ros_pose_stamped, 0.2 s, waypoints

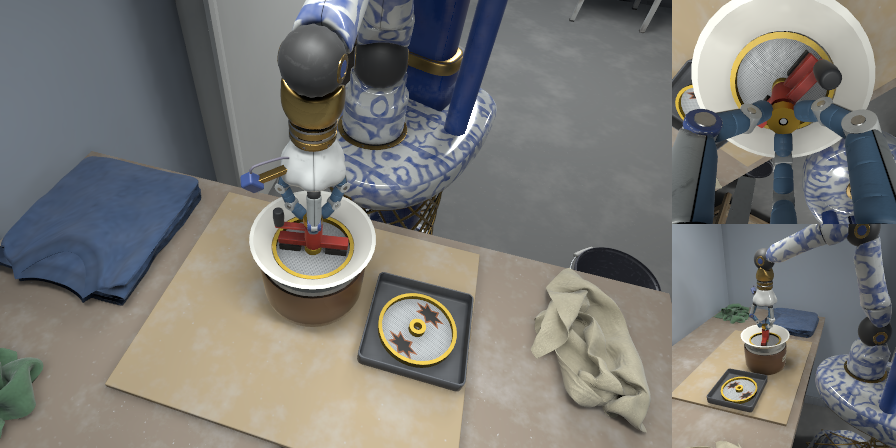R 445 136 1004, 0 0 -100, -76 -65 0, 23, tips 0 -20 145, 17 9 145, -17 9 145. Base. Camera 789 416 1507, -53 -37 -76, -60 80 4
pose: {position: {x: 0.4450, y: 0.1358, z: 1.0040}, orientation: {x: 0.909, y: -0.417, z: 0.002, w: 0.000}}
gripper: {position: 0.0230}
thumb: {thumb_x: 0.0000, thumb_y: -0.0199, thumb_z: 0.1455}
index: {index_x: 0.0167, index_y: 0.0089, index_z: 0.1449}
middle: {middle_x: -0.0174, middle_y: 0.0093, middle_z: 0.1455}
base: {forward: 0.0000, left: 0.0000, turn_left: 0.000}

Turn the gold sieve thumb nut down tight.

pose: {position: {x: 0.4460, y: 0.1357, z: 1.0043}, orientation: {x: 0.840, y: -0.543, z: 0.001, w: 0.001}}
gripper: {position: 0.0084}
thumb: {thumb_x: 0.0000, thumb_y: -0.0070, thumb_z: 0.1395}
index: {index_x: 0.0006, index_y: 0.0007, index_z: 0.1362}
middle: {middle_x: -0.0003, middle_y: -0.0021, middle_z: 0.1355}
base: {forward: 0.0000, left: -0.0001, turn_left: 0.000}
